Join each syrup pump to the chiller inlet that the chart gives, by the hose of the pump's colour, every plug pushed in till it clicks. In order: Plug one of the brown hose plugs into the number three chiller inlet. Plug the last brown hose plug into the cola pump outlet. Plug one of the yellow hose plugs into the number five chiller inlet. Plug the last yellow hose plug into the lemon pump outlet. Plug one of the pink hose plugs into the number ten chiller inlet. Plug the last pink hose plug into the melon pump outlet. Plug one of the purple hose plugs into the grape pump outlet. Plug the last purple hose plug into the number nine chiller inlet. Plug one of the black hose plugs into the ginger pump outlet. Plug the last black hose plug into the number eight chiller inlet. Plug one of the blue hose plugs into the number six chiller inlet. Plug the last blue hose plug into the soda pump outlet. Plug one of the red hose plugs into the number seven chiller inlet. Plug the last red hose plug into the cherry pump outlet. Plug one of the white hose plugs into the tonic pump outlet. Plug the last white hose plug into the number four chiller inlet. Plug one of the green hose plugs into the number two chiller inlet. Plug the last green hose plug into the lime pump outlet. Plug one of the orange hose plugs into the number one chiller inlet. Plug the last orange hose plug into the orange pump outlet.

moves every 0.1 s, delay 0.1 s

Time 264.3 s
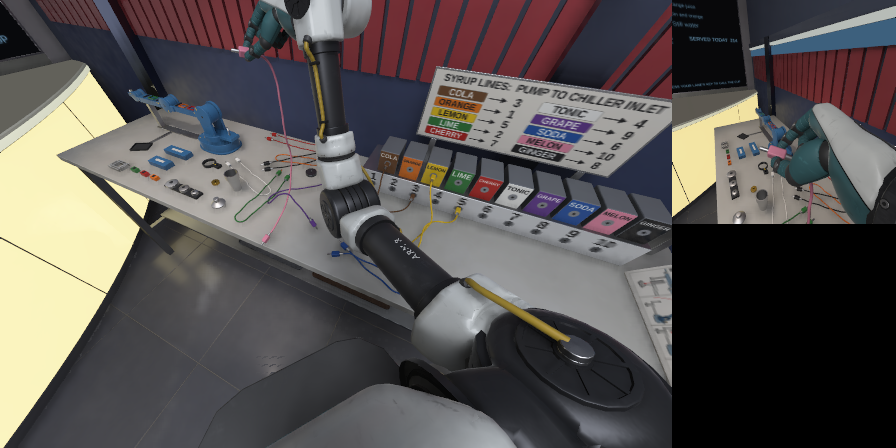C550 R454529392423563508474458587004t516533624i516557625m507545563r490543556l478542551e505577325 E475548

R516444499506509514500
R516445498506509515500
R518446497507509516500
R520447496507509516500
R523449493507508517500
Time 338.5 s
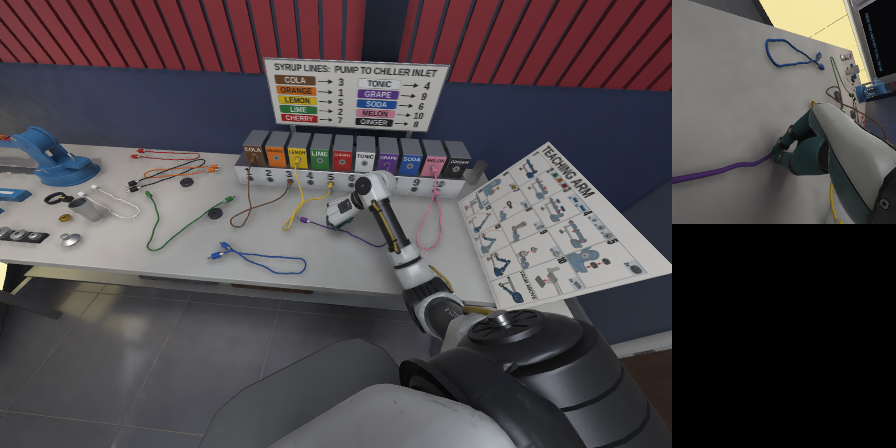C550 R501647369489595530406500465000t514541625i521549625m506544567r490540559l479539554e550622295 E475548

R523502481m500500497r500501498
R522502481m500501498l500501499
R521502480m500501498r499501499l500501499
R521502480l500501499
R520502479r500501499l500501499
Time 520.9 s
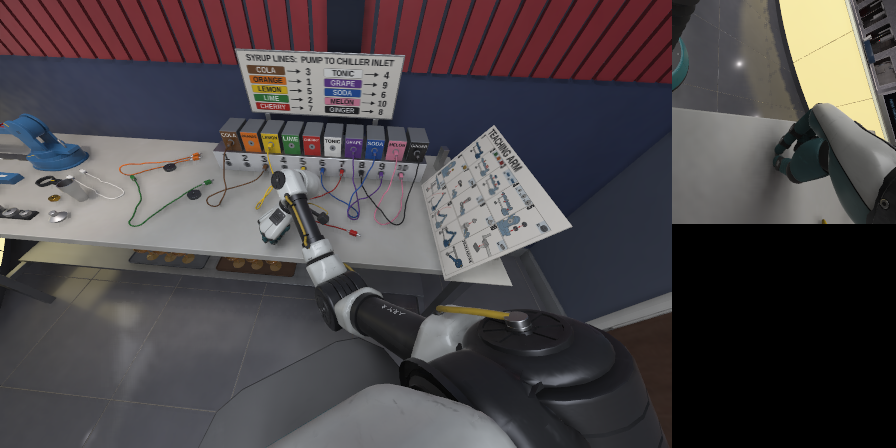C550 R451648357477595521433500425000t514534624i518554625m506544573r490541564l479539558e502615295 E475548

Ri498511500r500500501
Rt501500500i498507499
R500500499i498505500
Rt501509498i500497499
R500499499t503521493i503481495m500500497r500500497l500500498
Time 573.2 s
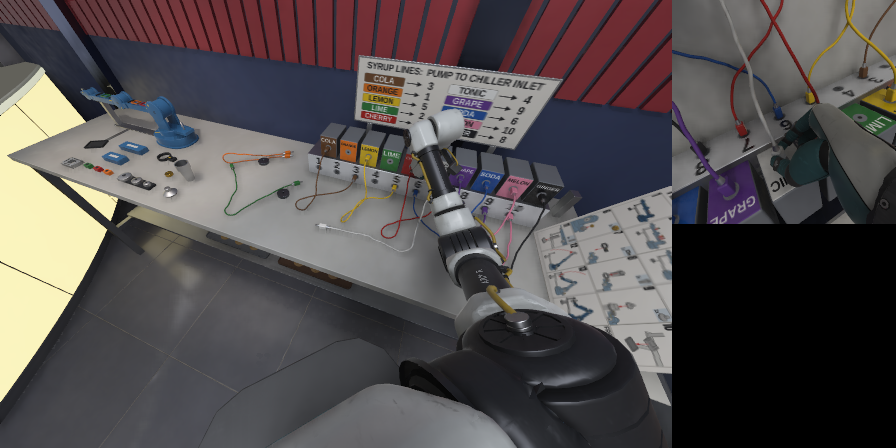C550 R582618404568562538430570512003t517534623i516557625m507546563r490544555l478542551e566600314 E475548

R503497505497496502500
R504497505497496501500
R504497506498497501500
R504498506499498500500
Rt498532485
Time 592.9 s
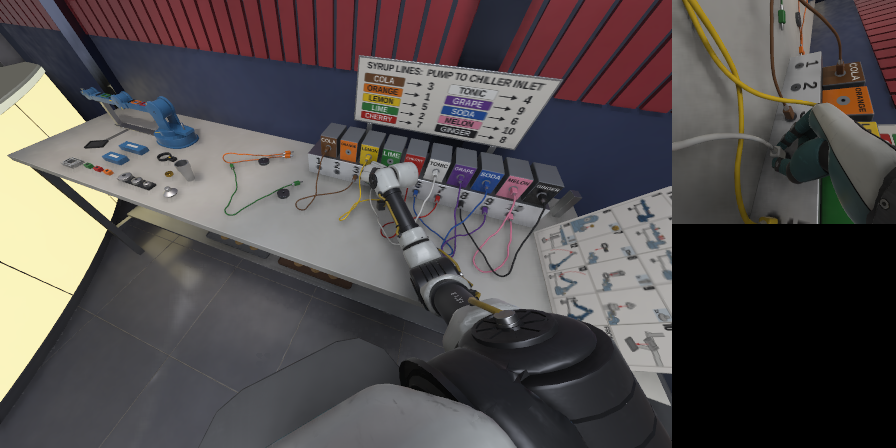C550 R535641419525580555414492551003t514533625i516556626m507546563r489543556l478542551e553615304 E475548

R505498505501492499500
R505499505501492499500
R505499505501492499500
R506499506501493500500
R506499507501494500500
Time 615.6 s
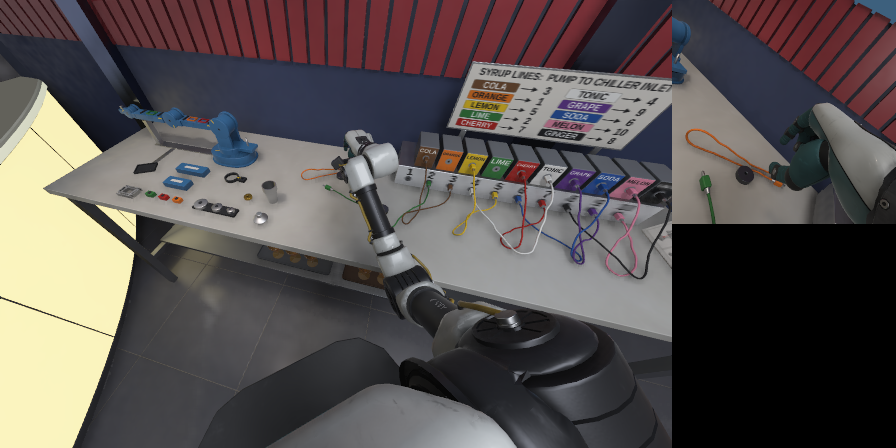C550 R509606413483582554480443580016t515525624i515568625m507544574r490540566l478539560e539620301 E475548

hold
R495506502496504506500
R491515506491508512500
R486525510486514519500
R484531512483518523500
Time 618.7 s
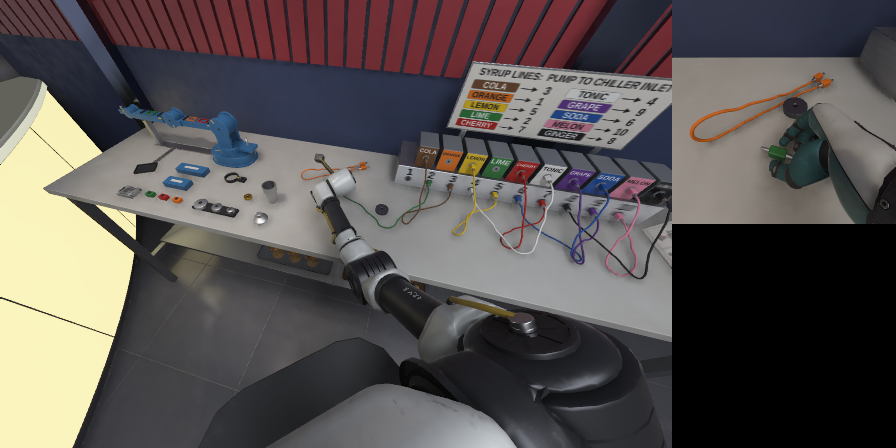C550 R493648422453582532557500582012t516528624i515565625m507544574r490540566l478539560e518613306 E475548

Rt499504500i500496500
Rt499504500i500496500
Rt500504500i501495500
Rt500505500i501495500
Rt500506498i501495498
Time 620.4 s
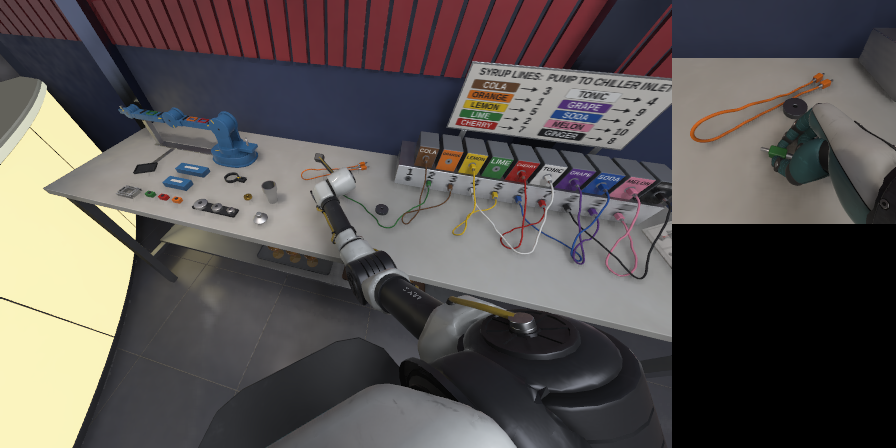C550 R493646422453582532557500582003t515534624i516559625m507544565r490540558l479540553e518613306 E475548

R510449496504509504500
R515445495505511504500t502516495i503484494r499501499l500501499
R518445494505511504500t503520493i504481492
R521446492505511504500t503523491i504477490r500501499
R522448491506511505500t503526489i503474487r500502499
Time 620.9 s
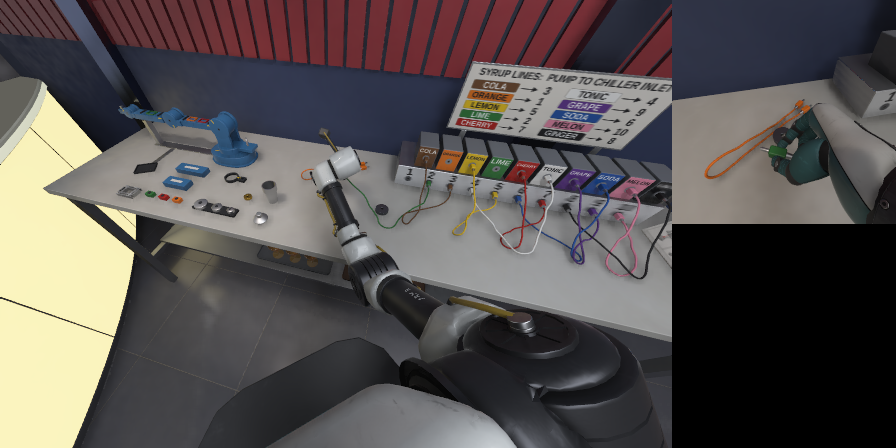C550 R498625421454577543567498575003t515534624i516559625m507545562r490541557l478541551e520614306 E475548

R524448489506511505500t504528487i503471485
R524450487506510505500t506531485i503468483
R522455487506509504500i505469483
R518464489505508503500
R511477493
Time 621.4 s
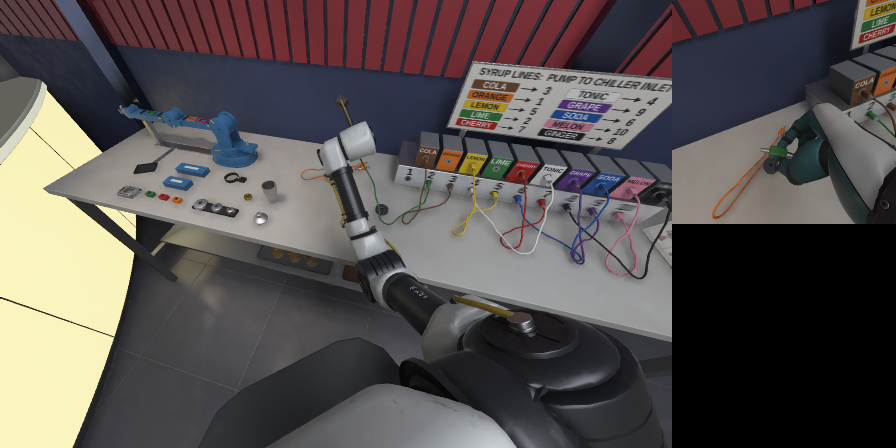C550 R511598416457568560580498560002t515535624i516558625m507545562r490543556l478542551e524613307 E475548

Rt505525490i505475489
R500498499500500500500t504517494i503483493m500500499r500501499l500501499
Rt503513496i502486495
R499498498
Rt502514495m500500501
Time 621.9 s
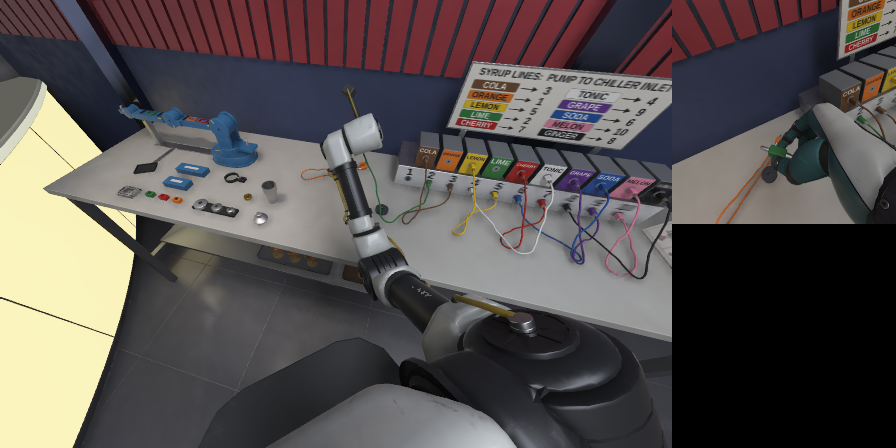C550 R514592415459566563583498556003t516534624i516559625m507545562r490544555l478542550e525613308 E475548

hold
B503499495
B508496484
B516492469
B524489454
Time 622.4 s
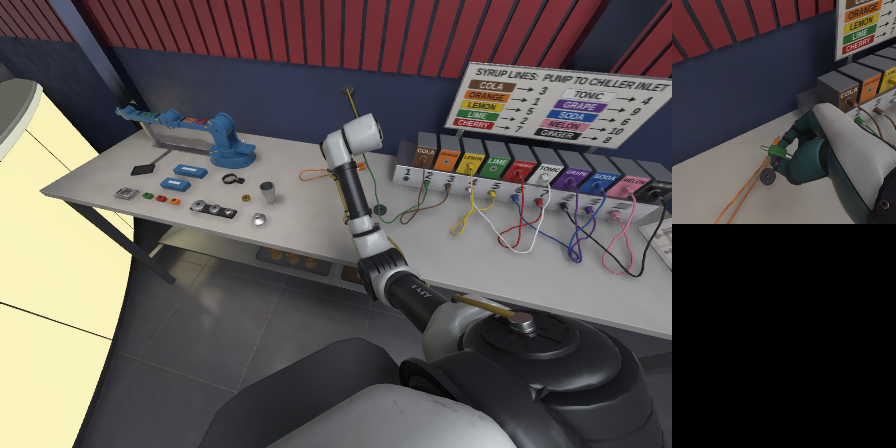C550 R514592415459565563583497556003t517534624i516559625m507545562r490544555l478543550e525613309 E475548

B530485442
B535482432
B538481427
B539480423
B539480424
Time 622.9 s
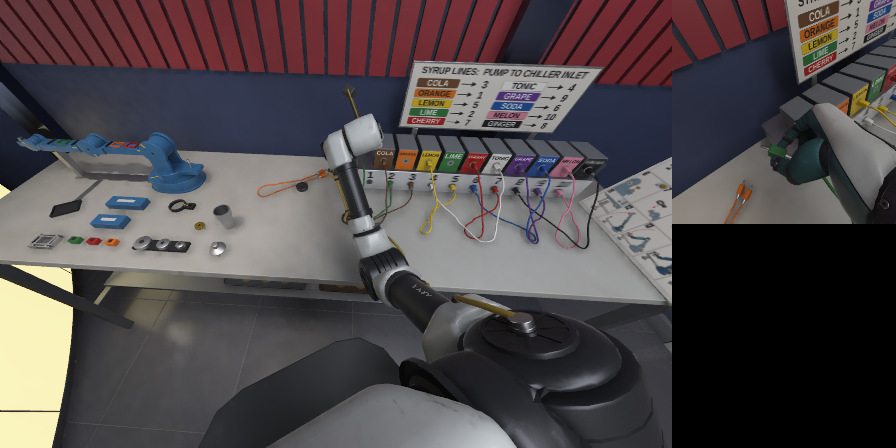C550 R514593415459566563583498556003t517534624i516559625m507545562r490544555l478543550e527613310 E475548

B536481429
B533483435
Rt500514495r500499500l501499501 B528486445
B522490458
B514493473
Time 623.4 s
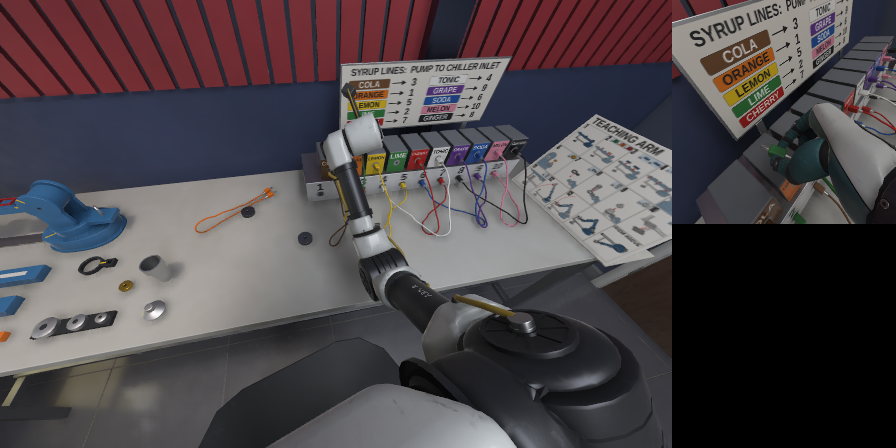C550 R514593414459566563583498556003t517534624i516559625m507545562r490544555l478542550e525613307 E475548

hold
hold
hold
hold
hold
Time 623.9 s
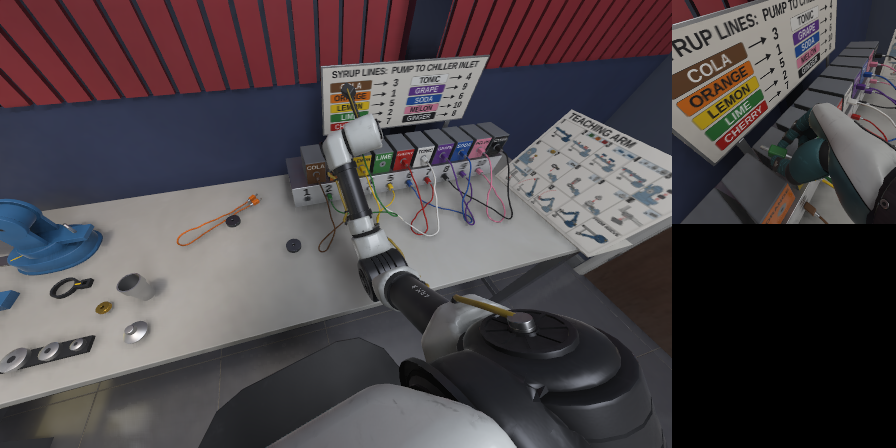C550 R514592414459565563583498556003t517534624i516559625m507545562r490543556l478542551e524613308 E475548

hold
hold
hold
hold
hold
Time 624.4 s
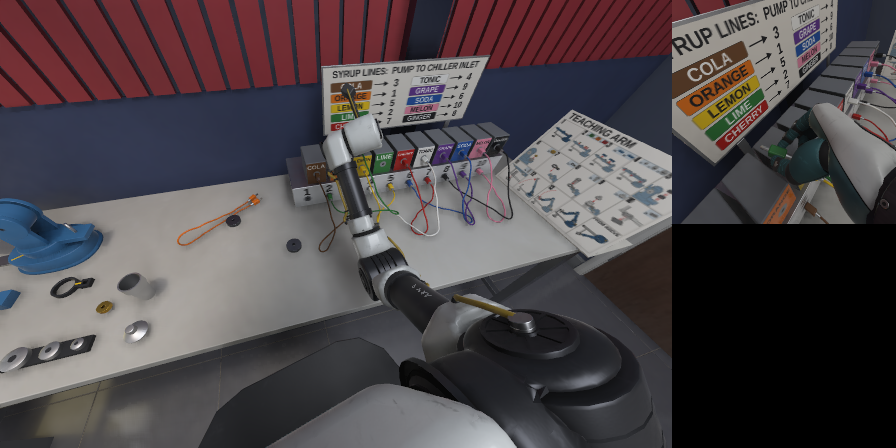C550 R514593415459566563583498556003t517534624i516559625m507545562r490543556l478542551e525613308 E475548

hold
hold
hold
hold
hold
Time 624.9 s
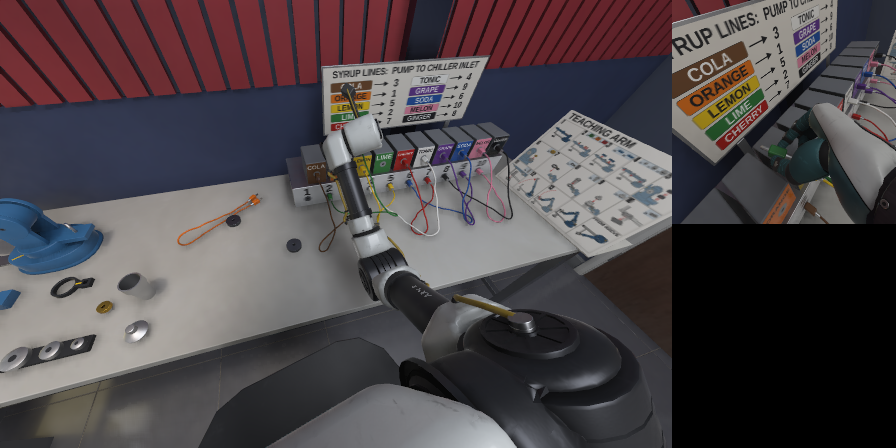C550 R514593415459566563583498556003t517534624i516559625m507545562r490543556l478542551e525613308 E475548

hold
hold
hold
R501498498500501500500t500514495i503485494
R510501492498504499500
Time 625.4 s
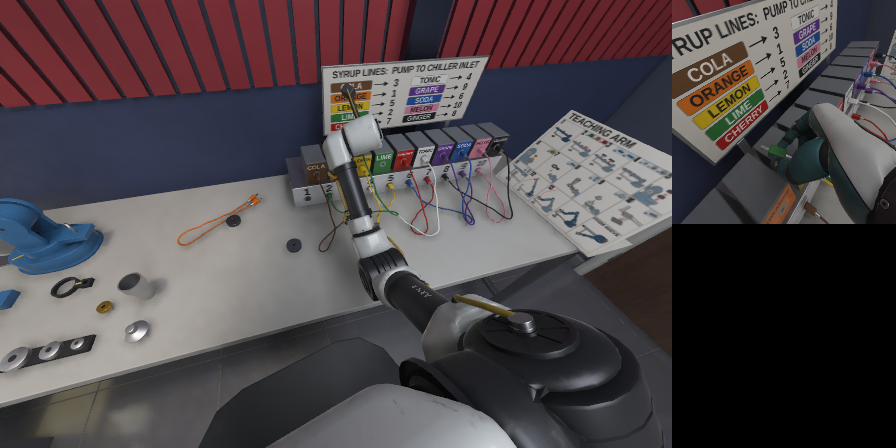C550 R514592415459566563583498556003t517534624i516559625m507545562r490543556l478542551e524613308 E475548

R521504486496509498500
R533509479494514496500
R541513475492517495500t501516495i502484494
R544519475490518495500t502520493i503481492
R543525480489517495500t502523491i504478490
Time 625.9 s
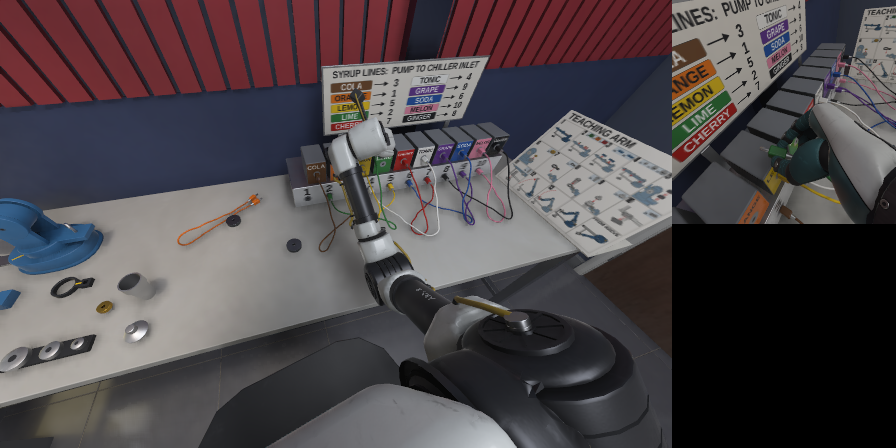C550 R526597408473572564591498541003t516534624i517558625m507545562r490543556l478542551e529615306 E475548

R538535492489513496500t503526489i504474487
R530540505489508497500t503529487i505472485
R517535512492504499500t503527488i505473487
R507522513495501501500t502522491i504478490
R501509507t503525490i504475488
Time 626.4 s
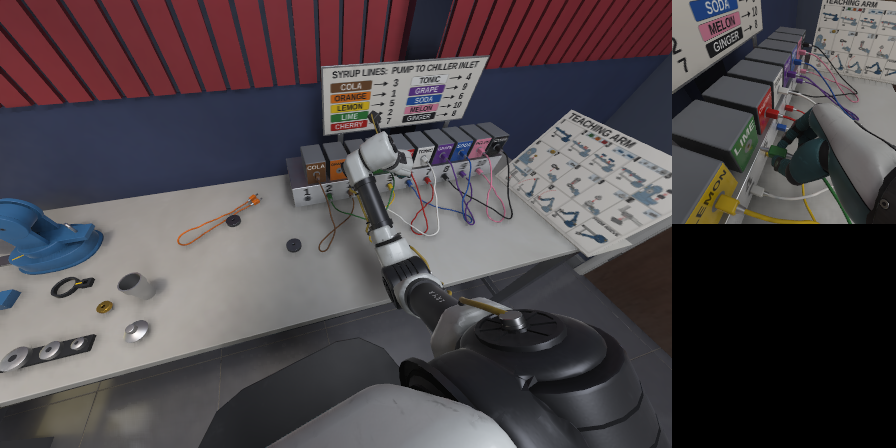C550 R544614405489583554597498524002t516535624i517558625m507545563r490543556l478542551e538616305 E475548

R500501502500500501500t502522492i503477490
R499499498t502515495i502484494l500501500
Rt502514496i502486495
hold
hold
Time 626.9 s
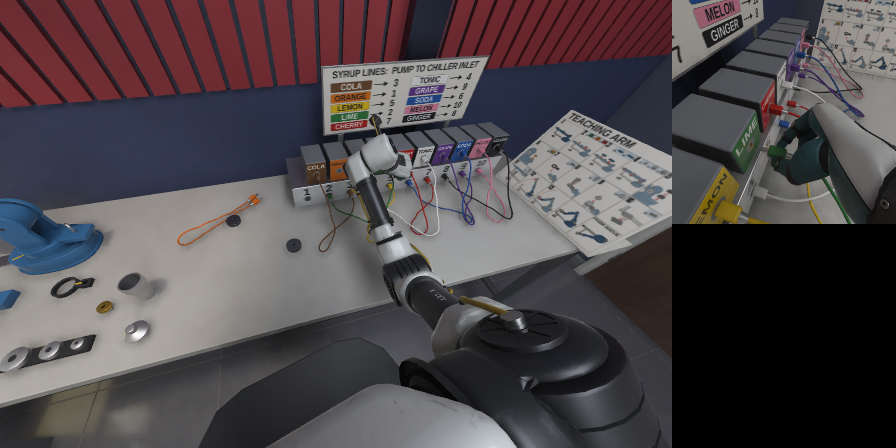C550 R544617407487584553597500524003t516534624i517558625m507545563r490543556l478542551e538616306 E475548

hold
hold
hold
R498497502498503499500
R497497505496505499500
R496496506497504499500
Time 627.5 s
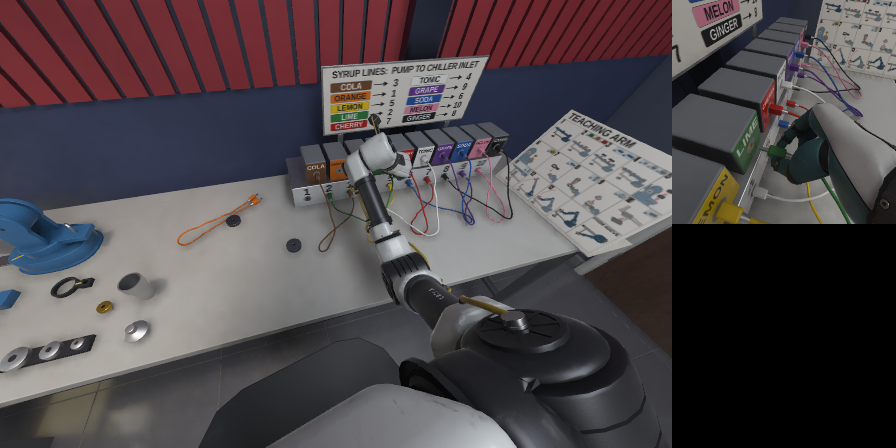C550 R544617408489585551598500521003t516534624i517559625m507545563r490543555l478542551e537615307 E475548

R497498506
R498498505
R499497504
R498497503
R498498503
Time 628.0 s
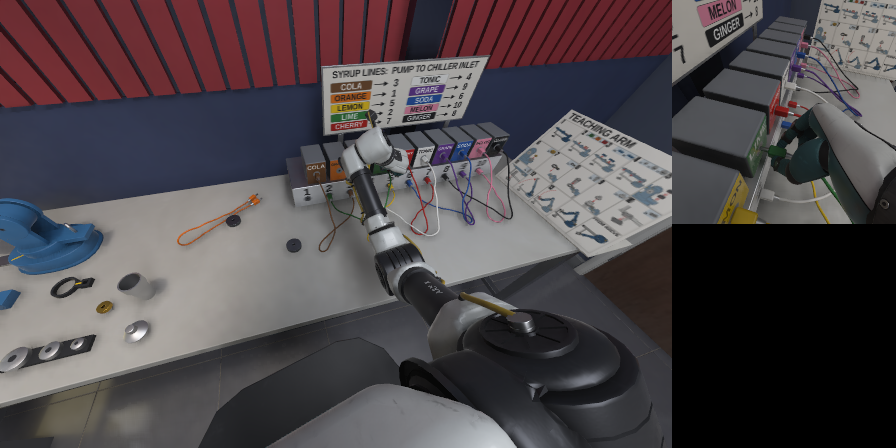C550 R543617411490586550598500519003t516534624i517559625m507545563r490543555l478542551e534612310 E475548

R498498503t503515495
R498498503t504516494i502484493l500499500
Rt504520493i502480492
Rt505523491i503477490
R499498501t506526489i505475488
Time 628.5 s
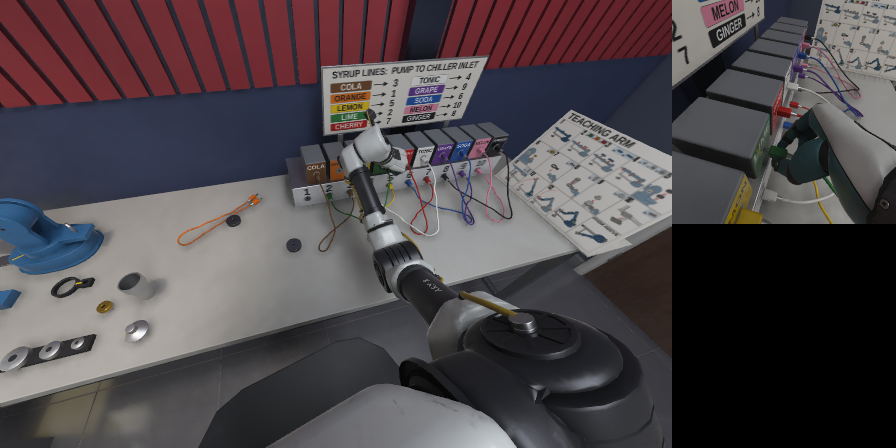C550 R542617413491586550598500519003t515534624i516558625m507545563r490543555l478542551e533610312 E475548

Rt506529487i506472486
Rt506532485i506469484
R499498501500501500500t506534483i507468482
R498498503500503500500t507534483i507467482
R497498504500505500500
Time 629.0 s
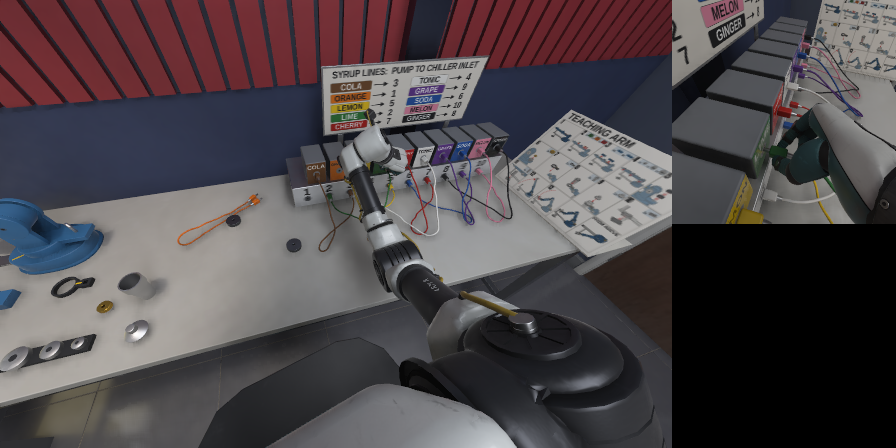C550 R542617413491586550598500518002t515535624i516558625m507545563r490543555l478542551e532610312 E475548

R496499505501506500500
R496499505501507500500
R496499506501507500500
R496499506500506500500
R495499506500505500500
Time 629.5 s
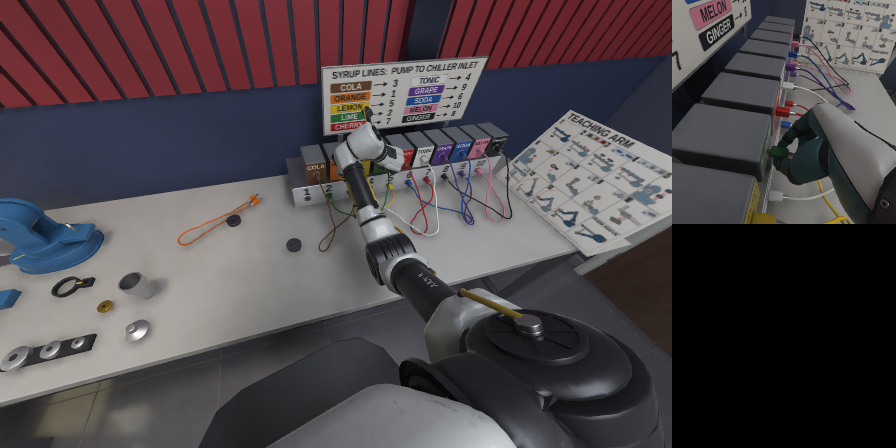C550 R542617415497586551600500507001t513536623i516559625m507545563r490543555l478542551e528607315 E475548

R495499506
R496500506501501500500
Rt512532484i508466481
hold
hold
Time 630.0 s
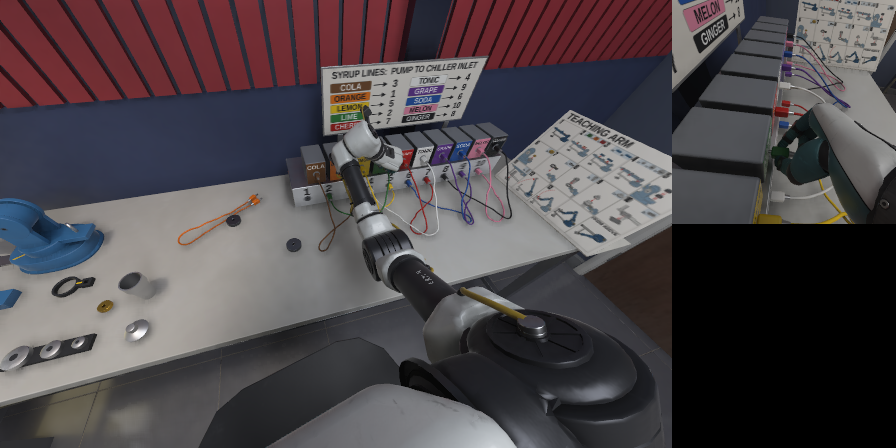C550 R541617416500586550600499503001t512536623i516559625m507545563r490543555l478542551e526605317 E475548

R496501506501501501500
R495501507501503501500
R494501508501504501500
R494501509500503500500t507532484i507466481
R493501510500503500500
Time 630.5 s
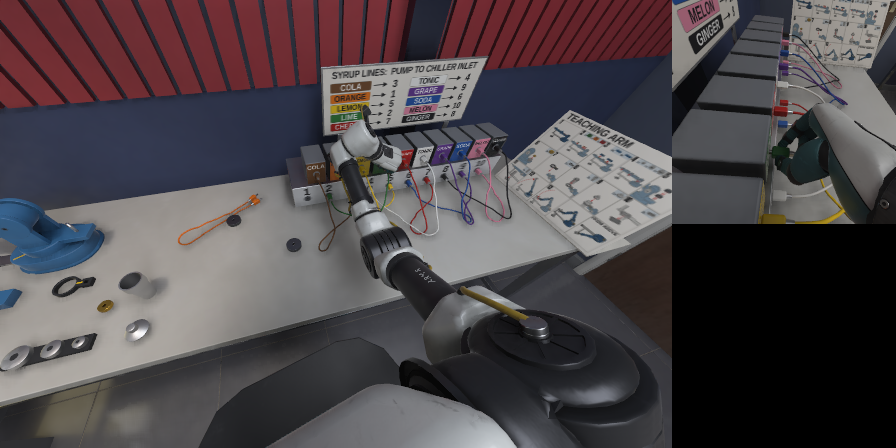C550 R541617416501586550600500498000t511537623i516560625m507545563r490543555l478542551e525604318 E475548

R493502510500504500500
R493501507501503501500
R493501507501502501500
hold
hold
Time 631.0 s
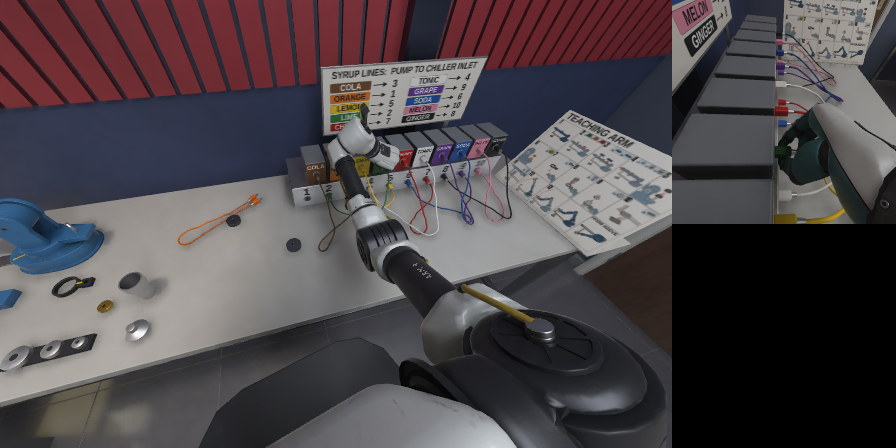C550 R540617418505586550600499492000t508539622i516561626m507545563r490543555l478542551e522600320 E475548

hold
R497501504500491501500t506515494i503480492
R500500502500484501500t500499500i500499500
R503499499501480500500t500497500i500501500
R504499497501481500500t500496500i500503500
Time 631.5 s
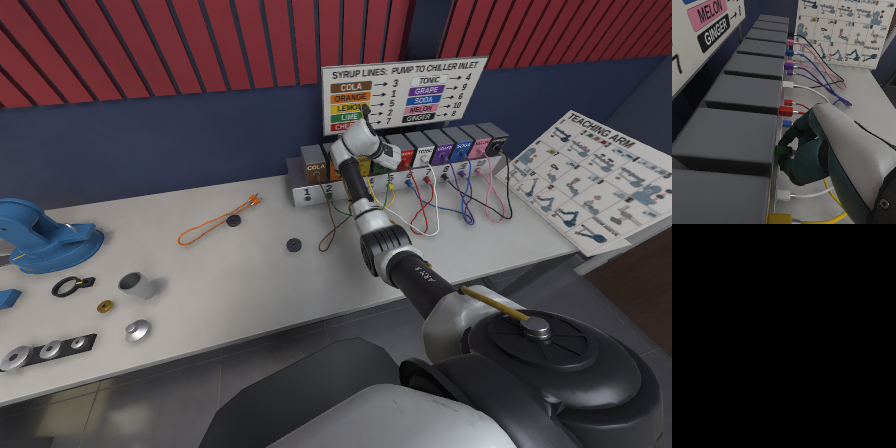C550 R541617417498586550600500504001t507538621i515563626m507545563r490543555l478542551e525603318 E475548

R503498496500487500500t503490501i500507499m500500502r500499502l500499501
R502496496t506488502i500507499m500497504r500498506l501498505
R501490494t507491502i500503500m499500506r500499504l501499504
R501484492t504496501i500499500m499500506r500497504l501498504
R502476488t502500501m500500506r500499505l501499504
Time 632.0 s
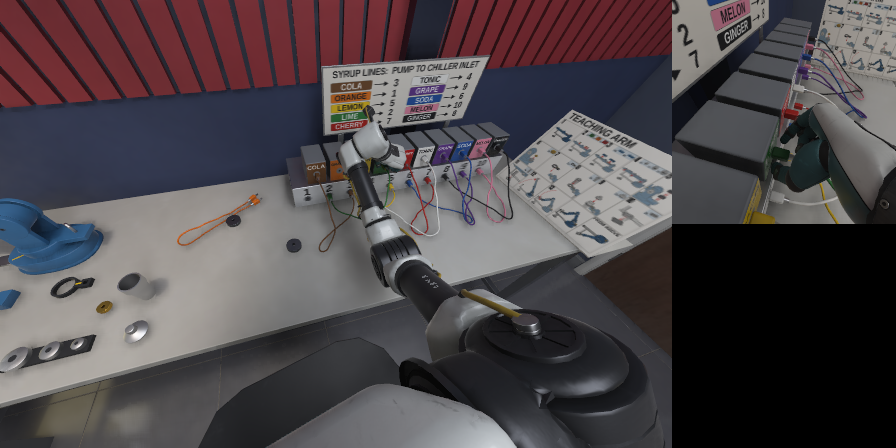C550 R542615415491586550598500519017t514525624i515570625m506544568r490541560l478540555e531608314 E475548

R501470486500498499500m500500502
R496466486499491492500m500500502r500501503l500501503
R489466489498482486500m500500502l500500501
R479471495498475482500m500500502r500500501l500500501
R472475500500471481500m500500502
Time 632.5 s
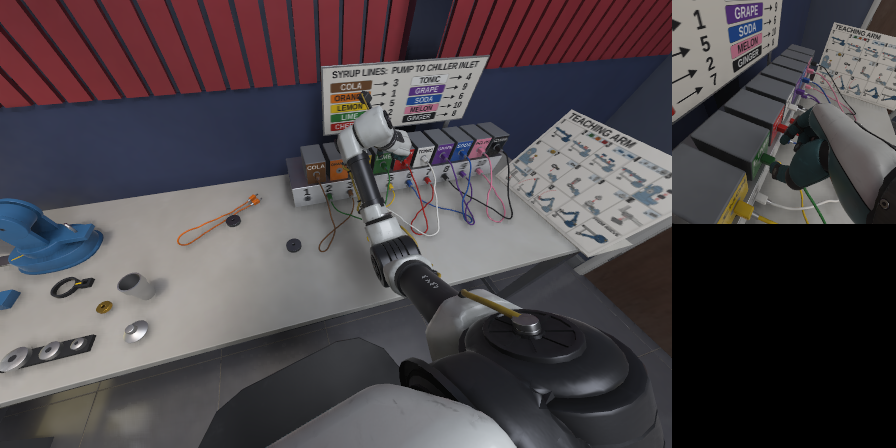C550 R540602410493588547595491531016t514526624i515569625m506544572r490540565l479539559e531608314 E475548

R466480502501470480500
R465483501502470480500
R465486499502471479500
R466487498503473478500
R470490498503477479500
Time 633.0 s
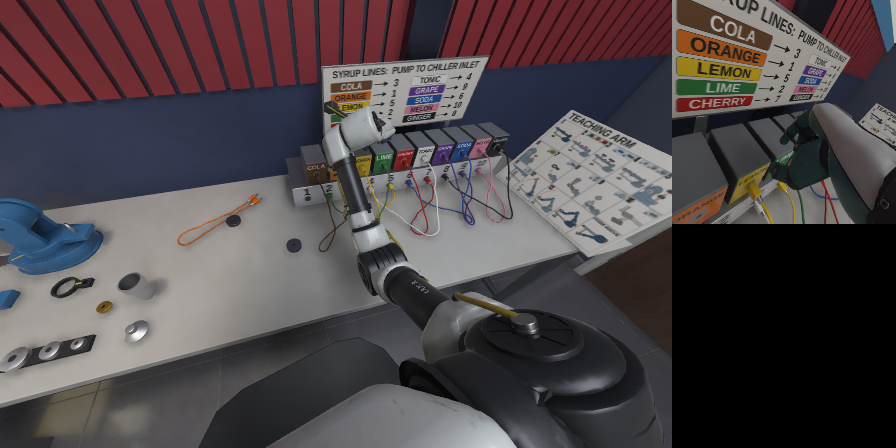C550 R524593411502589546555460573016t514526624i515569625m506544574r490540566l479539560e524611310 E475548

R475493498503481482500
R486496498502489489500
hold
hold
hold
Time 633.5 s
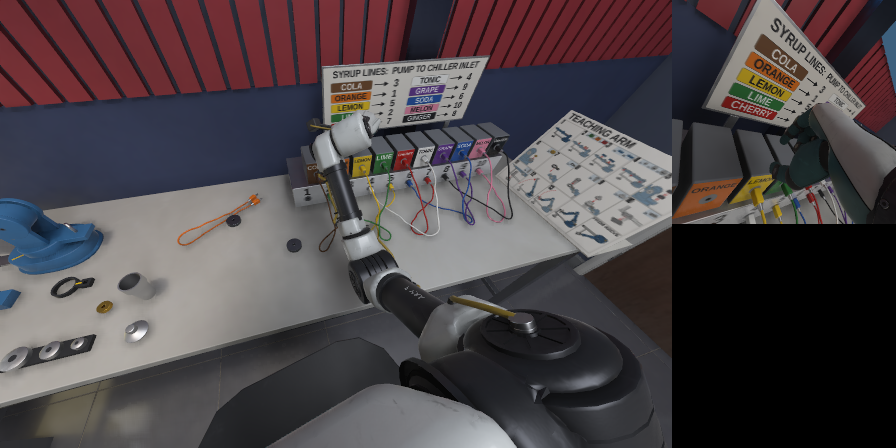C550 R516591411510586550528449581016t514526624i515569625m506544574r490540566l479539560e519613307 E475548

R499498499500500500500 B501502504
B502506516
B504512534
B506519550
B508524561
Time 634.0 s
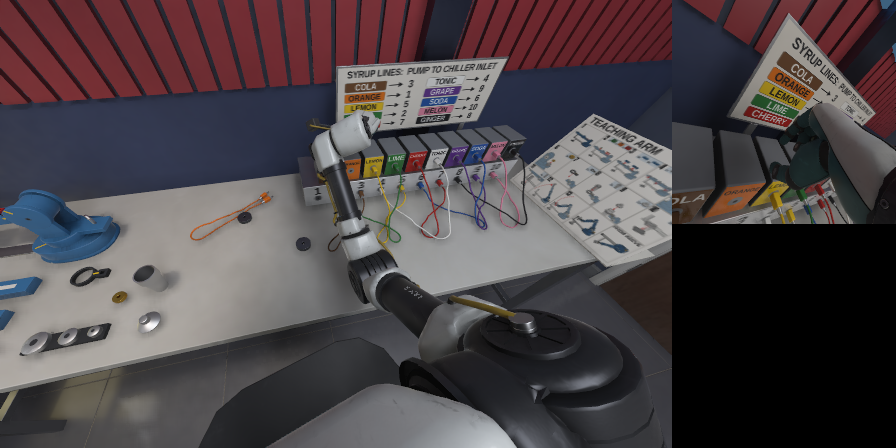C550 R515591411509586550528449581016t514526624i515569625m506544574r490540566l479539560e520613307 E475548

B509526568
B509526568
B508524564
B506520552
B504514537
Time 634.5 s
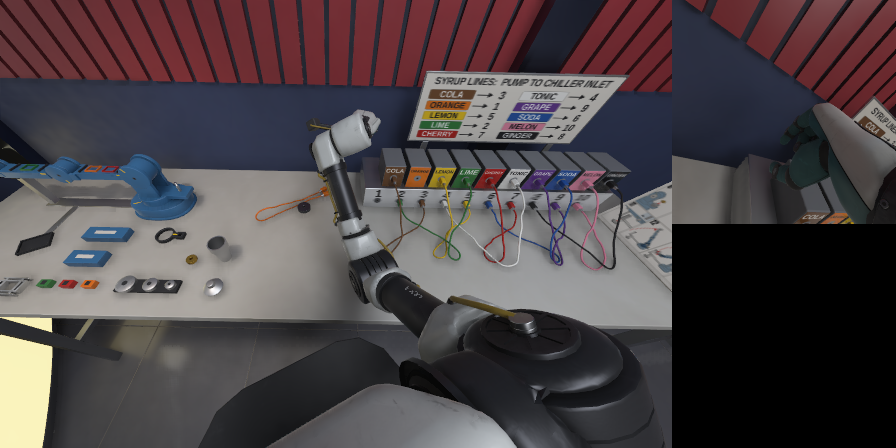C550 R516591411510586550528449581016t514526624i515569625m506544574r490540566l479539560e520613306 E475548

B502507518
hold
hold
hold
hold
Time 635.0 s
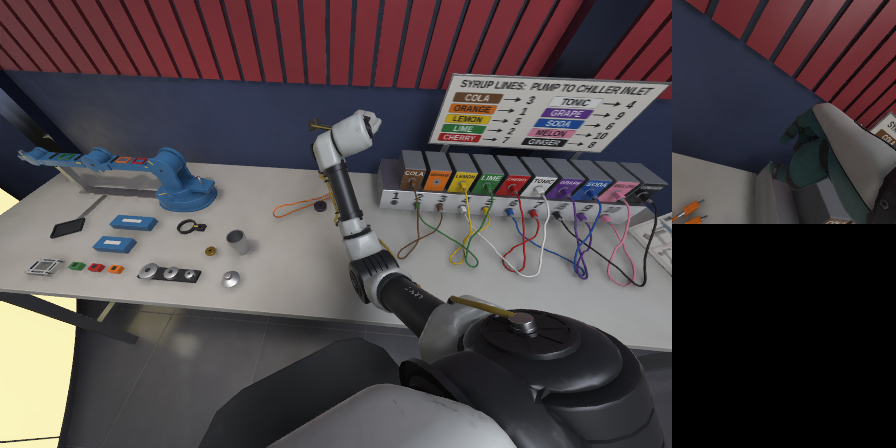C550 R516591411510586550528449581016t514526624i515569625m506544574r490540566l479539560e519613307 E475548

hold
hold
hold
hold
R496508502497496495500
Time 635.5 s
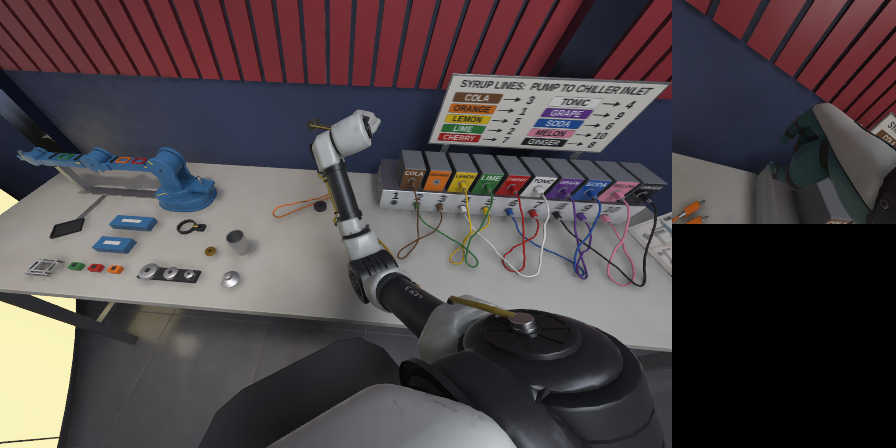C550 R516591411510586550528449581016t514526624i515569625m506544574r490540566l479539560e519613307 E475548

R492520506494492488500
R487533510490487481500
R484541511488484477500
R483546511488481476500
R483548510488479476500
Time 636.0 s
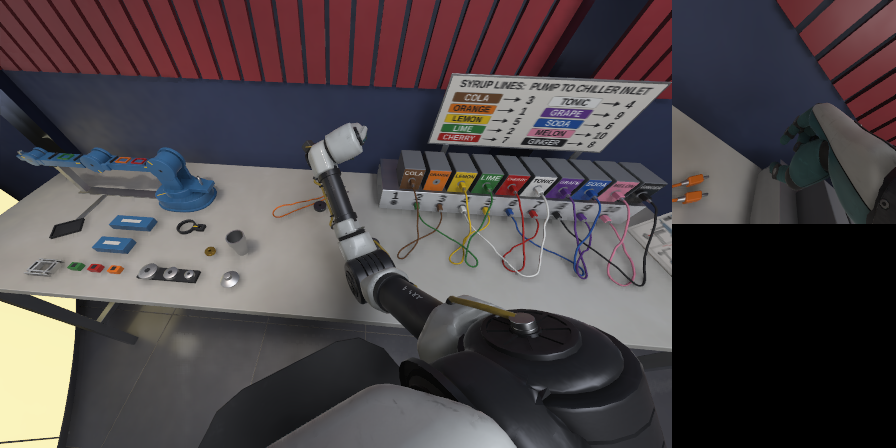C550 R511605415525588540499458591016t514526624i515569625m506544574r490540566l479539560e517612307 E475548

R484548508488478477500
R484548506489478477500
R485548504490477477500
R486547502491477479500
R490537501493482483500
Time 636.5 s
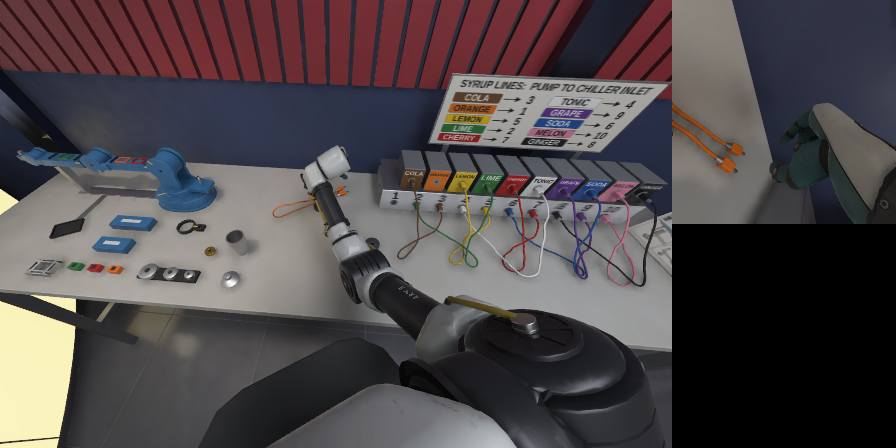C550 R504630419545581537452487587016t514526624i515569625m506544574r490540566l479539560e514612306 E475548

R495525499496488488500
R498511499498493494500
hold
hold
hold
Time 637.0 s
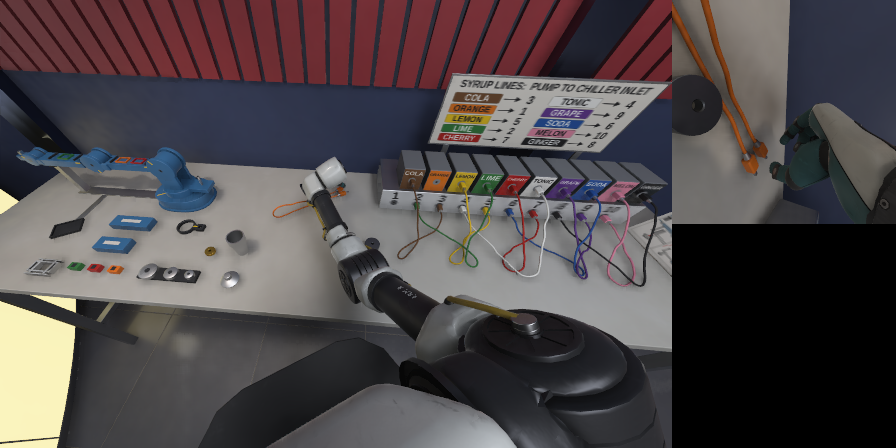C550 R503640419551576540438500579016t514526624i515569625m506544574r490540566l479539560e514611306 E475548

R499506501500502501500t501504500i500496500
R499512502500503501500
R499510501i500498500
R499502500t501514496i502487496m500500498r500500498l500500498
Rt500505499i500495499m500500499r499500500l501500500
Rt501511497i502489497m500500498r500500498l500501498
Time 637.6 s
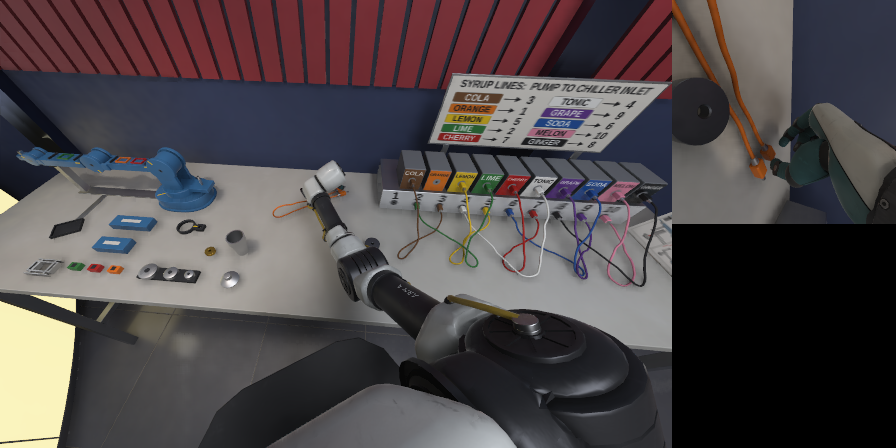C550 R503644420551577538440500580005t516533624i516562624m506544574r490540565l479539559e513610307 E475548

Rt499492502i498507502m500500502r500500501l500500501
R499499498m500500502
R499502498i498508502
R499504498500500499500r500500501
R500505499
